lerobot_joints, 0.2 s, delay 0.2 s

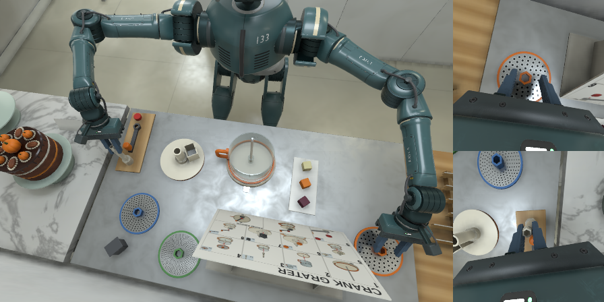R joints 128 68 -123 98 -82 71 13, 507 -380 922, 33 7 -94, 24 -97 1, 16. L joints 101 53 -113 51 -73 51 -7, 655 514 864, 54 1 -84, -1 -100 -1, 47. Torso joints 265. Base. Camera 742 106 1648, -37 -14 -92, -19 98 -7
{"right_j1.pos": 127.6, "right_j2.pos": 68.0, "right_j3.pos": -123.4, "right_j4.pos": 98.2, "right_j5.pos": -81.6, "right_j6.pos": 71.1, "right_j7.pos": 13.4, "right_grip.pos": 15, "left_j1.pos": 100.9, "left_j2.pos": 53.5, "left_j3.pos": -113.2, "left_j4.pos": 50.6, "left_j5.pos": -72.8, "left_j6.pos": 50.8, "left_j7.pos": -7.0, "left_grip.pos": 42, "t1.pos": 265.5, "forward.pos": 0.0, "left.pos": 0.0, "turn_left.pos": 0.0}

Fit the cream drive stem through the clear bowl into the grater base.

{"right_j1.pos": 127.6, "right_j2.pos": 68.0, "right_j3.pos": -123.4, "right_j4.pos": 98.2, "right_j5.pos": -81.6, "right_j6.pos": 71.1, "right_j7.pos": 13.4, "right_grip.pos": 0, "left_j1.pos": 100.2, "left_j2.pos": 53.6, "left_j3.pos": -113.1, "left_j4.pos": 50.5, "left_j5.pos": -73.0, "left_j6.pos": 49.4, "left_j7.pos": -6.6, "left_grip.pos": 42, "t1.pos": 265.5, "forward.pos": -0.1, "left.pos": 0.1, "turn_left.pos": 0.0}
